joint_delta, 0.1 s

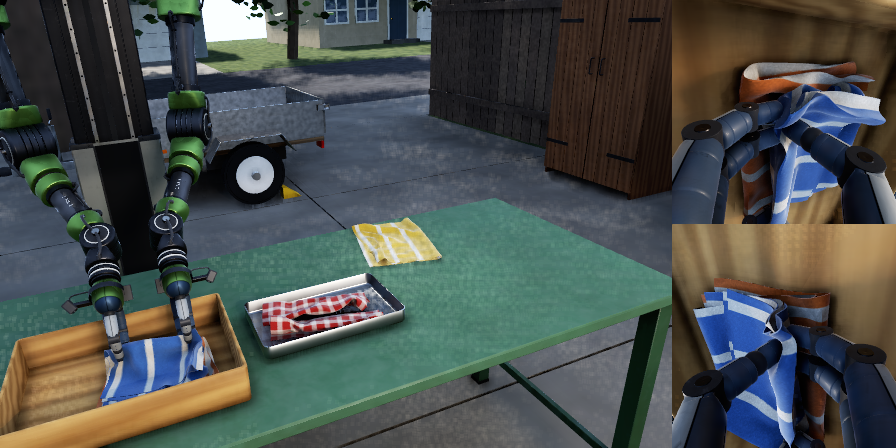R joints -25 7 59 -77 -23 -92, 578 -60 58, 38 0 -92, -92 1 -38, 0, tips 0 -7 143, 12 9 145, -12 8 145. L joints -23 6 60 -75 -20 -95, 580 74 58, 38 -1 -92, 92 -1 38, 0, tips 0 7 142, 12 -9 145, -12 -8 145. Torso joints 838. Base. Camera 1536 48 673, -86 34 -39, 38 92 -5

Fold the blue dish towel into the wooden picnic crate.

R497499486470501534500t500510496i500491496m500492497 L497499487472501533500t500492496i500508497m500507497 B500500500
